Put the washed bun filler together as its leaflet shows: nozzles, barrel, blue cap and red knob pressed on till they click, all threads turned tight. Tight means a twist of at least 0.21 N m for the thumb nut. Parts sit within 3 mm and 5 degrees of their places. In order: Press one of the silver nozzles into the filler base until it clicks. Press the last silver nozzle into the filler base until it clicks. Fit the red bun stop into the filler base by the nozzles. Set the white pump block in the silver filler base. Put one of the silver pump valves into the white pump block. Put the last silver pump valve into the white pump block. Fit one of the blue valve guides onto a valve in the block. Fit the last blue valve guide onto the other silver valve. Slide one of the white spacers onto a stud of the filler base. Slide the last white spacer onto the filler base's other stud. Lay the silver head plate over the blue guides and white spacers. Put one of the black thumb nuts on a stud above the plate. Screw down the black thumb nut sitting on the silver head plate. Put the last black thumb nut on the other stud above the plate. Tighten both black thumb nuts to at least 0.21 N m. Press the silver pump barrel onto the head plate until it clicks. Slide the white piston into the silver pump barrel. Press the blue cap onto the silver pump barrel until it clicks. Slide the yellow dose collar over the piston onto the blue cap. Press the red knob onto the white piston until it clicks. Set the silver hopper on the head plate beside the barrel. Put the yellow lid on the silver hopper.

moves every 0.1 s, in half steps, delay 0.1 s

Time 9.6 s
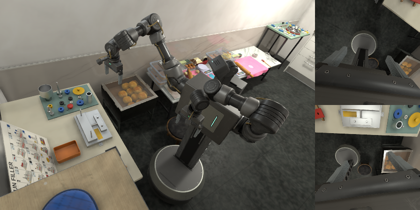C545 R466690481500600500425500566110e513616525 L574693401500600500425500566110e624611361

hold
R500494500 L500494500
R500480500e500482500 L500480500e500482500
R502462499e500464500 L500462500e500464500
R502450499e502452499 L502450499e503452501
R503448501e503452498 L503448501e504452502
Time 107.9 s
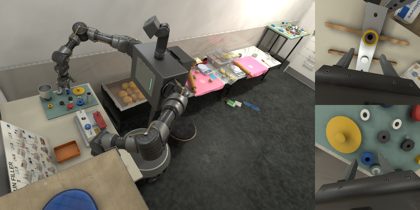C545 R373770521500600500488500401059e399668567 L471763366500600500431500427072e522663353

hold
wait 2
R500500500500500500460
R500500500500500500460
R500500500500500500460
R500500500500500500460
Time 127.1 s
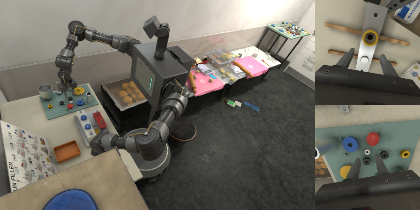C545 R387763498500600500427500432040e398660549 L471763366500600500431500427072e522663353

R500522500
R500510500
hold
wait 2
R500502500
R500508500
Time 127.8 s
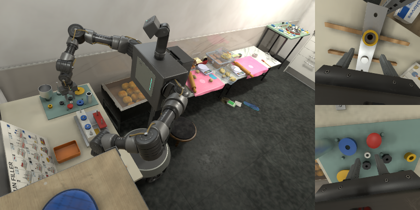C545 R387766498500600500427500432040e397662548 L471763366500600500431500427072e522663353

R500518500e498524504
R500526500e497534506
R500532500e497530502
R502530499
R501520497
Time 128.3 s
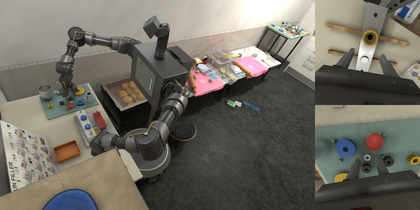C545 R387772498500600500427500432040e397668548 L471763366500600500431500427072e522662353

R502514499
R500506500
hold
hold
R500500500500500500460
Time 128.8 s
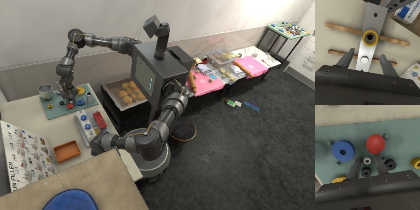C545 R387774498500600500427500432040e397670547 L471763366500600500431500427072e522663353

hold
hold
hold
hold
hold
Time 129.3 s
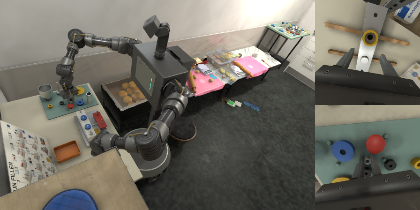C545 R387774498500600500427500432019e397670547 L471763366500600500431500427072e522663353

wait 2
R501496502
R501490502
R500478500
R502468496
R511456487
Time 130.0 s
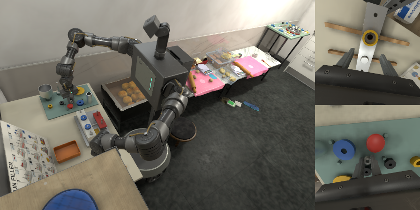C545 R387771498500600500427500432019e397668548 L471763366500600500431500427072e522663353

R521450476
R532444460
R541446448
R550446436e508462447
R558446426e512460435
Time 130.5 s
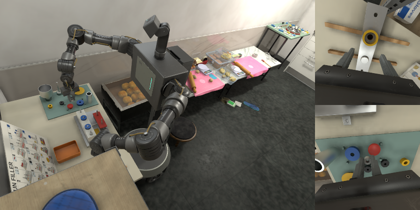C545 R396757487500600500427500432019e398659541 L471763366500600500431500427072e522663353

R563446421
R564448423
R558456429
R551464437
R540478451
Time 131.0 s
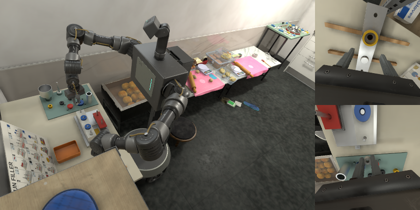C545 R411745468500600500427500432019e402652524 L471763366500600500431500427072e522663353

R530488464
R517498478
R508506490
hold
hold
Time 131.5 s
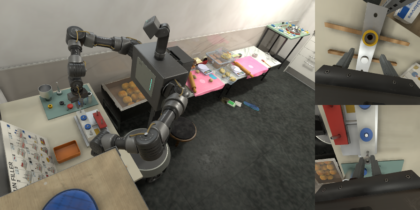C545 R416744463500600500427500432019e404652518 L471763366500600500431500427072e522663353

hold
hold
R500504500
R500508500
R500516500
R500520500
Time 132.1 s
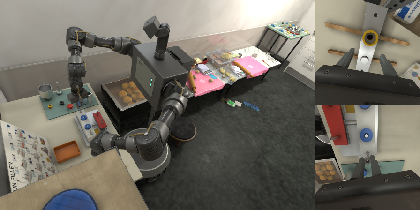C545 R416745463500600500427500432019e404653518 L471763366500600500431500427072e522663353

R500530500e499514494
R500536500
R500538500
R501534502
R501524502
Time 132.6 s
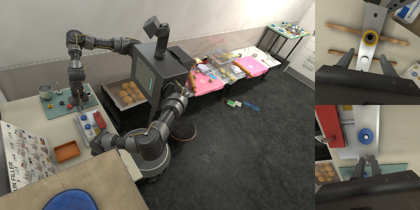C545 R415754463500600500427500432019e404658516 L471763366500600500431500427072e522663353

R500514500
hold
hold
hold
L500506500
L501514502
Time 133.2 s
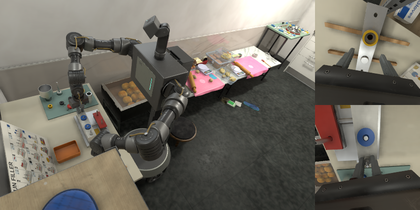C545 R416756463500600500427500432019e403660516 L471763366500600500431500427072e522663353

L501526502
L501536502
L502542499
L503542501
L500532500
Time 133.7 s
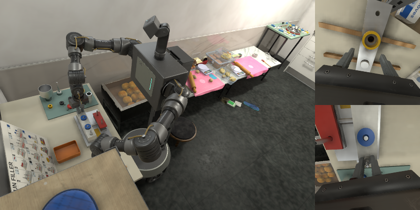C545 R416756463500600500427500432019e403660516 L471772366500600500431500427072e520669353

L500520500
L500508500
hold
hold
L500500500500500500460
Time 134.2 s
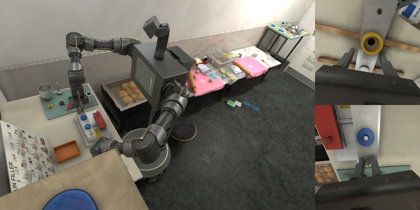C545 R416756463500600500427500432019e403660516 L471775366500600500431500427072e520671353

L498500501500500500460
L498500501500500500460
L500500500500500500460
L500500500500500500460
L500500500500500500490
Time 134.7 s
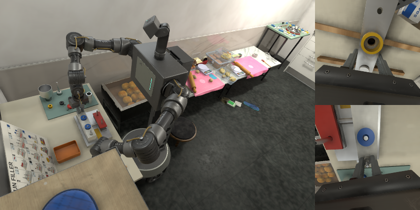C545 R416756463500600500427500432019e403660516 L471775366500600500431500427051e520671354

L500500500500500500490
L500500500500500500490
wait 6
L500502500
hold
hold
R500500500500500500522
hold
hold
hold
hold
hold
R498498501 L503498501
R498492504 L503490501
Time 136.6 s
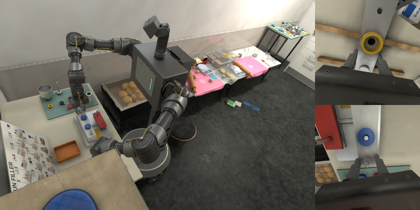C545 R416756463500600500427500432041e403660516 L471775366500600500431500427051e520671354

R493488511500504500500 L500472500
R483486526500508500500 L498450501
R468492544500512500503 L498430504
R456498563500516500500 L497416506e508440502
R445506576500522500504 L490414518500502500500
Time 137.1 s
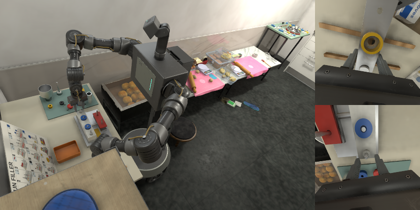C545 R411754469500600500423500437041e401659525 L471764366500600500431500427051e522662353

R438514588500524500500e482506587 L483424533
R434520593500526500500e486508590 L472440554499504498500
R431524596500526500500e490514589 L460456575499508498500
R433526591500526500504e494516585 L452470589500508500500
R438526583500522500500e498516571 L446478597500508500500
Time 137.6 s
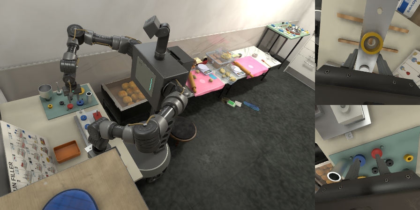C545 R394758492500600500411500455049e397661548 L464749378500600500428500430051e513653359

R448526570500520500500e500516556 L445482600500510500500
R461524556500516500500 L444484603500510500500
R474522539501510502500 L445484604501510502500
R486516520501504502500 L444482603501510502500
R495510508 L444482603502510499500
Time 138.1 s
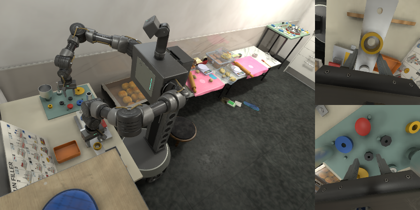C545 R384765506500600500405500468049e397665557 L450745404500600500423500436051e494651375

L446484602502508499500
R500500500 L446484602500508500500
L448484600499508503500
L451490594501508502500
L457502581500508500500
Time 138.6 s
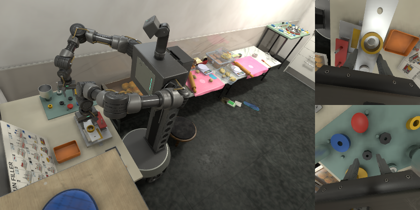C545 R383766507500600500405500468049e397665557 L435741430500600500418500442051e479650397

L467514562500506500500
L478520541
L487520522501502502500
L493516509
L499512503
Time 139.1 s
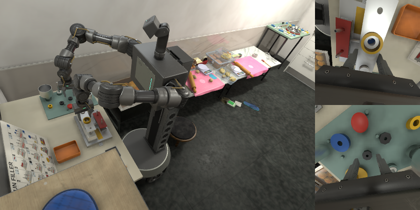C545 R383766507500600500405500468049e397665557 L429745442500600500416500445051e474654407

hold
hold
hold
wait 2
L502500499
L502504499
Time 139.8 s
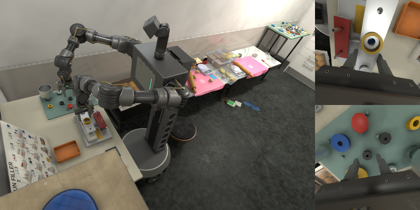C545 R383766507500600500405500468049e397665557 L429747442500600500416500445051e474655407

L503512498
L501516497
L502518499
L500516500
L502516499
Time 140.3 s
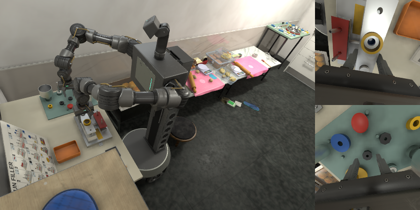C545 R383766507500600500405500468049e397665557 L429750442500600500416500446051e473658407

L500516500
L501514502
L500512500
L502510499
L502508499
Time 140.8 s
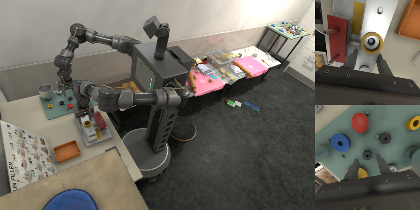C545 R383765507500600500405500468049e397665557 L429754442499600501416500445051e473661406

L502506499
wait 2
L502502499
L502498499
L502488499
L502476499
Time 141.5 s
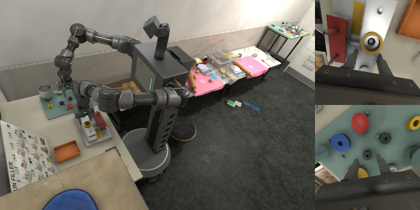C545 R383766507500600500405500468049e397666557 L429754442500600501416500445051e473660406

L500466500
L501466502
L500474500
L502484499
hold
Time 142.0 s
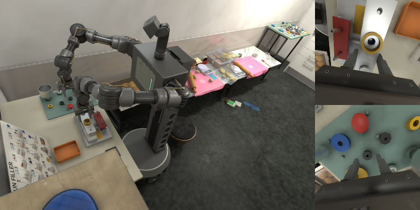C545 R383765507500600500405500468049e397665557 L429747442500600500416500445051e474656406

L500496500
hold
hold
L500500500497500499500
L500504500
L501510502497502499500
